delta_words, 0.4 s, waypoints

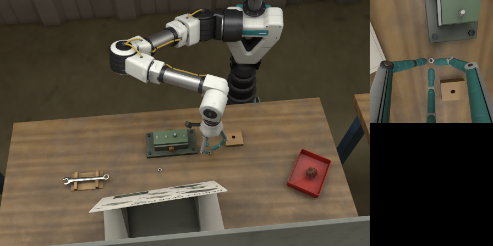R 72 1378 752, -1 100 0, 51 0 86, 19, tips 0 -18 199, 12 7 199, -13 7 199. Base. Camera 1423, -1 85 53, 100 2 0

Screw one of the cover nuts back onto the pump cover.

R down 7 away 1 tipaway 0 open 3t500501501i503501501m498502501 B500499500
